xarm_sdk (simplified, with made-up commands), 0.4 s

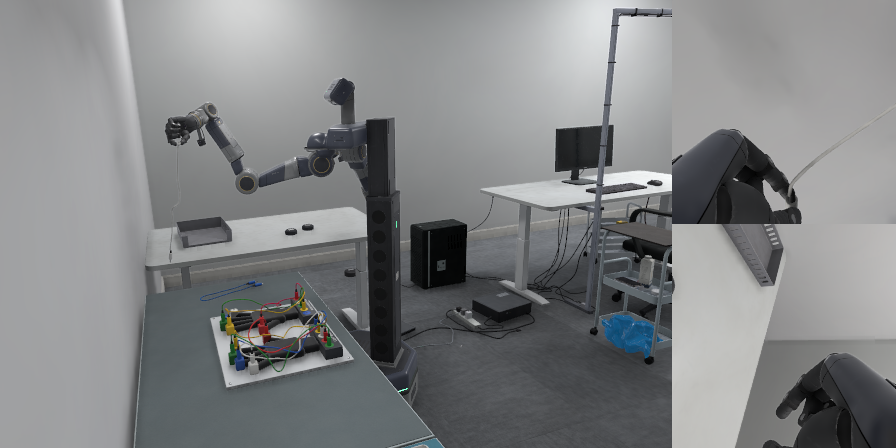R 322 -446 1075, 20 -61 -77, 95 31 0, 12, tips 15 28 124, 15 65 126, 6 44 74, -10 40 67, -21 39 60. L 421 640 1325, -59 72 -36, -77 -63 0, 0, tips 14 -37 125, 16 -59 126, 6 -45 64, -10 -43 57, -22 -42 52. Base. Camera -679 2016 1451, 35 -90 -25, -93 -35 -4
right.set_servo_cartesian([322.1, -446.2, 1074.6, 179.6, 40.0, 107.9])
right.set_gripper_position(104)
right.move_thumb(15.0, 27.8, 124.3)
right.move_index(15.4, 65.0, 125.6)
right.move_middle(6.2, 44.2, 74.5)
right.move_ring(-10.1, 40.1, 66.6)
right.move_little(-21.2, 38.8, 59.5)
left.set_servo_cartesian([420.5, 639.9, 1325.4, -179.7, 68.7, -50.4])
left.set_gripper_position(0)
left.move_thumb(14.0, -36.9, 124.6)
left.move_index(16.4, -58.8, 126.0)
left.move_middle(6.5, -44.8, 64.4)
left.move_ring(-9.8, -42.8, 57.4)
left.move_little(-22.1, -41.6, 52.2)
base.move(0.0, 0.0, 0.0)

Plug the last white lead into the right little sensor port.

right.set_servo_cartesian([321.9, -446.3, 1074.6, 179.6, 40.1, 107.9])
right.move_thumb(15.0, 28.0, 124.3)
right.move_index(14.5, 65.4, 124.9)
right.move_middle(6.1, 44.0, 74.2)
right.move_ring(-10.1, 40.1, 66.3)
right.move_little(-21.0, 38.7, 59.5)
left.set_servo_cartesian([420.3, 639.3, 1390.0, -179.6, 70.0, -55.3])
left.move_thumb(16.0, -50.4, 120.1)
left.move_index(18.2, -46.3, 121.5)
left.move_middle(6.4, -44.9, 64.2)
left.move_ring(-9.8, -42.8, 56.4)
left.move_little(-21.1, -40.8, 52.0)
base.move(-0.1, 0.0, 0.0)
